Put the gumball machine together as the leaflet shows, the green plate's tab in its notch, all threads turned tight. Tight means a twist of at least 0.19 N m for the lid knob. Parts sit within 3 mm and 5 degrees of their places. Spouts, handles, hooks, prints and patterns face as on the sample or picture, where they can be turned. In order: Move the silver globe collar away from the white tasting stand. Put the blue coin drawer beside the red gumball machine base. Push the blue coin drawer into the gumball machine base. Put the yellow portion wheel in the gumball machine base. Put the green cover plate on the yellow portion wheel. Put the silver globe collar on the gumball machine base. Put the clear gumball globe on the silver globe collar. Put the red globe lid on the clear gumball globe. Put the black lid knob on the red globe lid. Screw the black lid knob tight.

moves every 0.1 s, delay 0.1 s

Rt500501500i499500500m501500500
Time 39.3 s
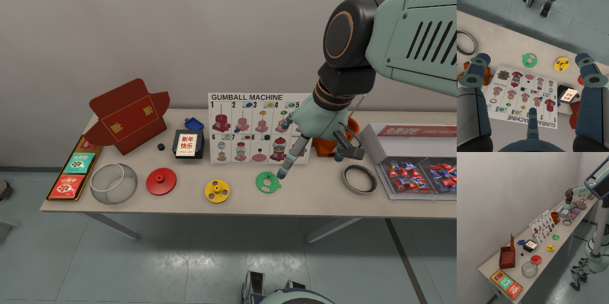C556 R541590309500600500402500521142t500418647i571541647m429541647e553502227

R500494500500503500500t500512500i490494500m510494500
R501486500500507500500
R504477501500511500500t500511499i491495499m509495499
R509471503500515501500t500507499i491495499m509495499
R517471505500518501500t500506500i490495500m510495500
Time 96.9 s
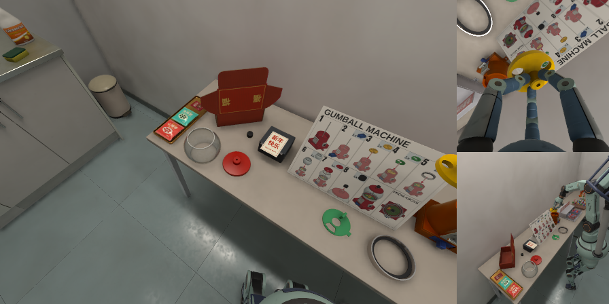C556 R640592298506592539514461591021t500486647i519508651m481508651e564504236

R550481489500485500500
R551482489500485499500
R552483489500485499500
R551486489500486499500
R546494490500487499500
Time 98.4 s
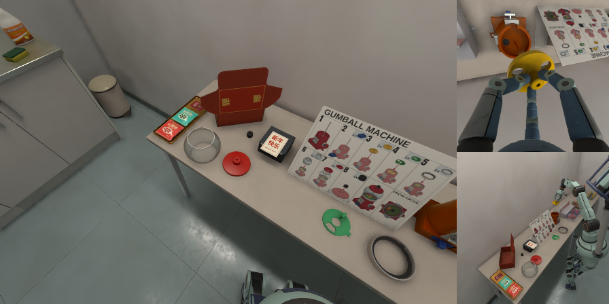C556 R690594286483592535460461583021t500486647i519508651m481508651e617534243

hold
R500501500500502501500
R501503500499504502500
R501505500499505502500
R500506500
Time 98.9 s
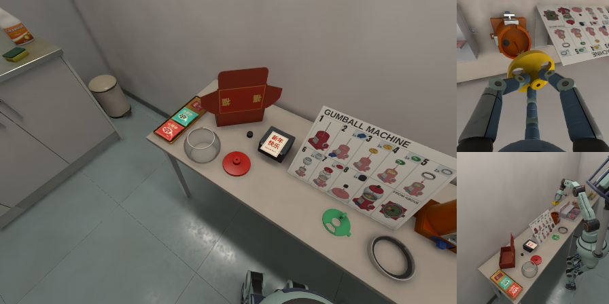C556 R690594286483592535464461585021t500486647i519508651m481508651e617534243

R500505500
R500505500
R500506500
R500505500
R500505500
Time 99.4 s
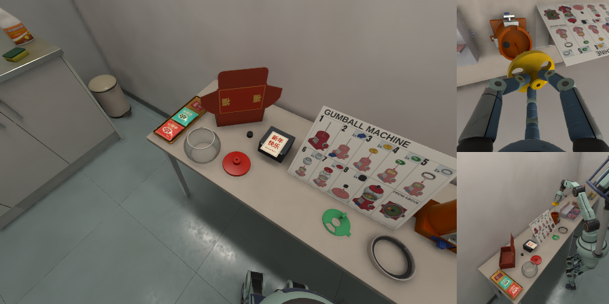C556 R690598286483592535466461585021t500486647i519508651m481508651e617534243

R500505500
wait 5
R500500499
hold
hold
R500502500
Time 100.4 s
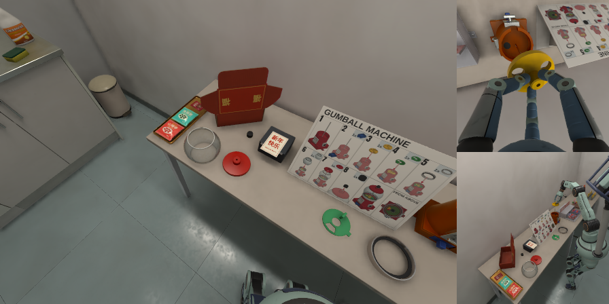C556 R690600286483592535466461586021t500486647i519508651m481508651e617535243

R500511500
R500521500
R500532500
R500539500
R500543500
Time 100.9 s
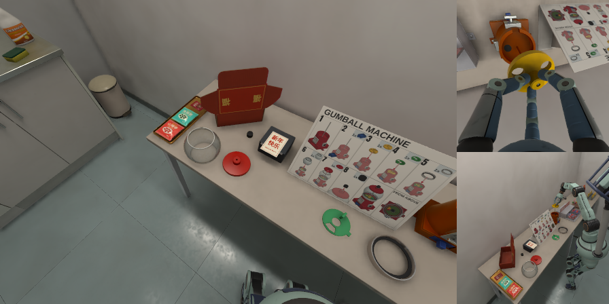C556 R690608286483592535466461585021t500486647i519508651m481508651e618536244

R500543500
R500542500
R500542500
R500540500
R500535500
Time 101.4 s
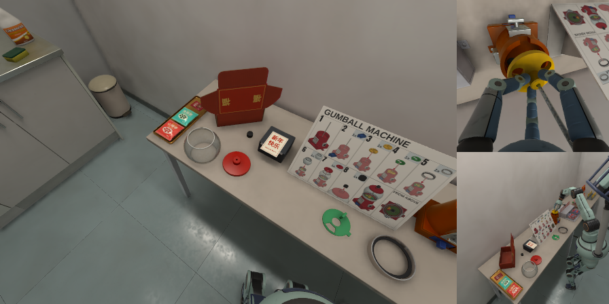C556 R690632286483592535466461586021t500486647i519508651m481508651e622542246

R500527500
R500517500
R500508500
hold
hold
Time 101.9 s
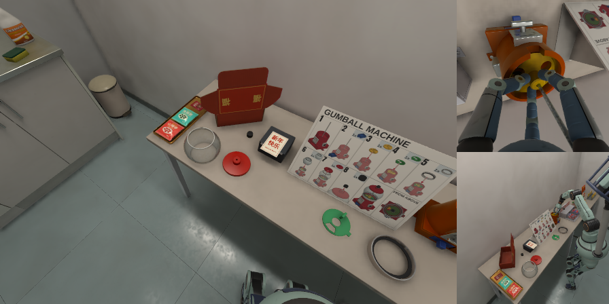C556 R690645286483592535466461586021t500486647i519508651m481508651e626547247

Ri507504500m493504500
Ri507505499m493505499
hold
Ri506505499m494504499
Ri502503498m498503498
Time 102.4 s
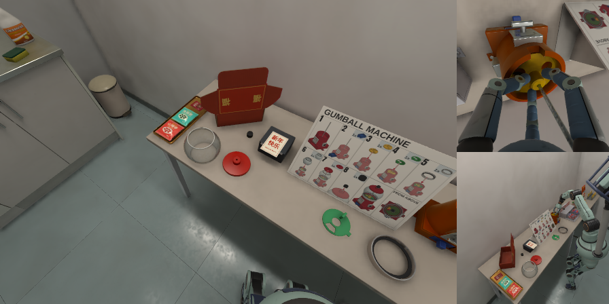C556 R690645286483592535466461586031t500486647i525512650m475512651e626547247

Ri501502498m499502498
Ri500501498m501501498
Ri500501498m500501498
hold
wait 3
R501489498
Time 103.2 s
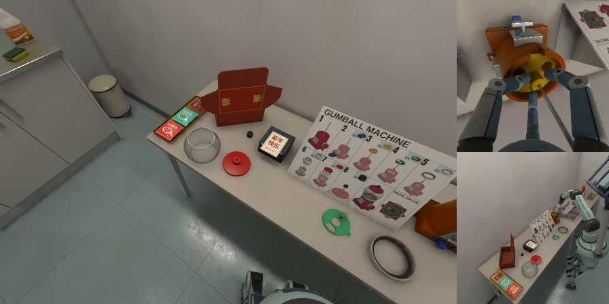C556 R690645286483592535466461586034t500486647i526515647m474515647e626547247

R503478494
R506473486
R510472480
R510472480500498501500
R505471486499495501500
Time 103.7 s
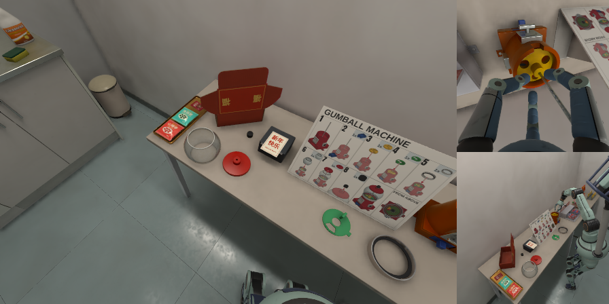C556 R693632280483592535466461585034t500486647i526515647m474515647e624544243

R496468492498492500500
R485466496498490500500
R475466495499489500500
R468470495498488501500
R460480499498486501500
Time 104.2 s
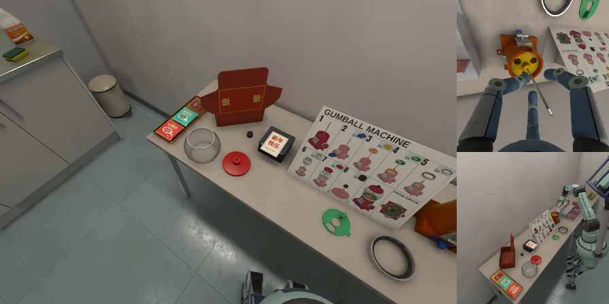C556 R686615275478593530452463579034t500486647i526515647m474515647e619536241

R454490504498484500500
R450498508497484500500
R449505511497484500500
R450510512497484501500
R451513513497484500500
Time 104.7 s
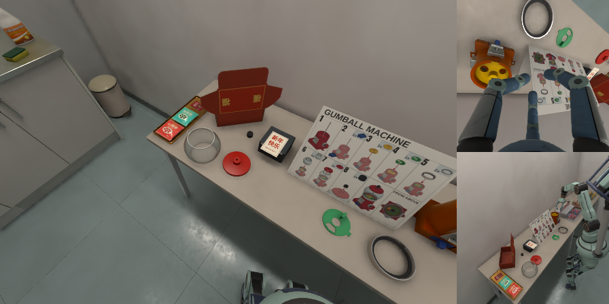C556 R660613278471594518431466564034t500486647i526515647m474515647e603522244

R453515514498485500500
R453517514498485500500
R455520514498484499500
R457523515498484499500
R458527515498484500500
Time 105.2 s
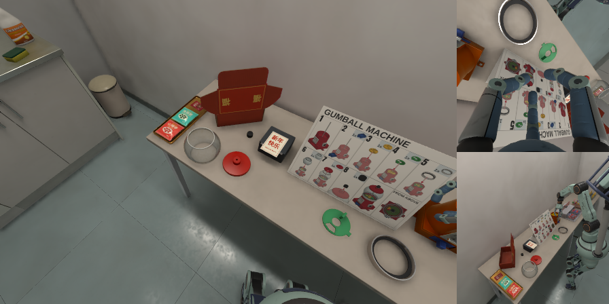C556 R634622285469595505414470542034t500486647i526515647m474515647e589516249

R460531514498484499500
R464534513498485499500
R467538514499485499500
R471541513499484499500
R473543511499484498500
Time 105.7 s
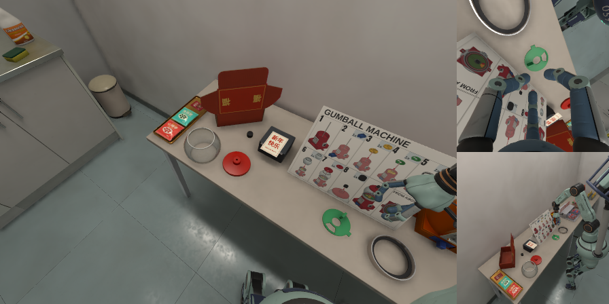C556 R614641293471595492405473515034t500486647i526515647m474515647e585518258

R478544510499485498500
R484543507499487498500
R491535504500490499500
R496524502500493499500
R500512500
